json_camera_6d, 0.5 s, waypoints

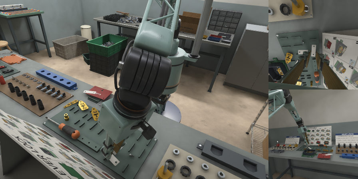R -74 202 551, -28 69 66, -70 33 -64, 26. Base. Camera 1386, 5 -83 -56
{"arm": {"position": [-0.074, 0.202, 0.551], "rotation": [0.660, 0.640, -0.393, -0.698, 0.328, -0.637], "gripper": 0.026}, "base": [0.000, 0.000, 0.000]}

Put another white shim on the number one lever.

{"arm": {"position": [-0.079, 0.222, 0.564], "rotation": [0.678, 0.672, -0.298, -0.654, 0.366, -0.662], "gripper": 0.026}, "base": [0.000, 0.000, 0.000]}
